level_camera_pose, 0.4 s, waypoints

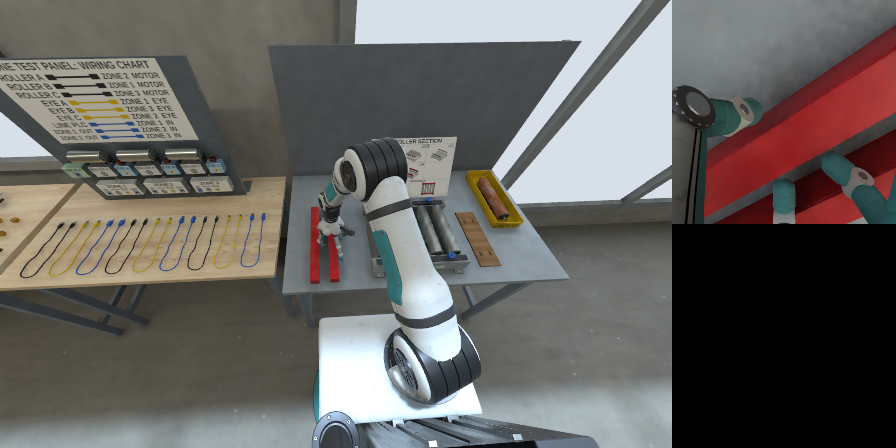R -18 847 552, 0 100 0, -100 0 -6, 60, tips 0 -38 147, 112 -36 129, 22 31 147, -22 31 147, -112 -37 129. Base. Camera 886, 0 80 60, 100 0 0
R495712388500600500400500494060t500500500i500500500m500500500r500500500l500500500 B500500500

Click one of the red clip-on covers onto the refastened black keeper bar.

R495713388500600500400500494058t500502500m499499500
